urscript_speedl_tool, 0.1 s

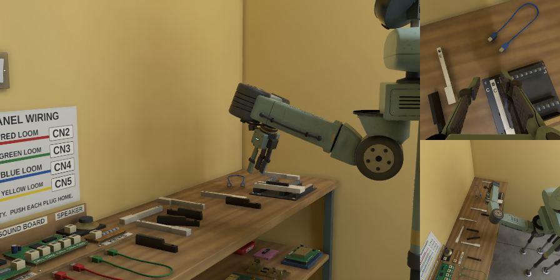R 163 342 1776, -26 92 29, 76 0 65, 40. Base. Camera 440, 0 14 99, 100 0 0

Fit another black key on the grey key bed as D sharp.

speedl(in_tool([-0.037, -0.053, -0.013, -0.50, -0.20, 1.38]), a=5)
rq_move(169)
set_base([0.000, 0.000, 0.00])
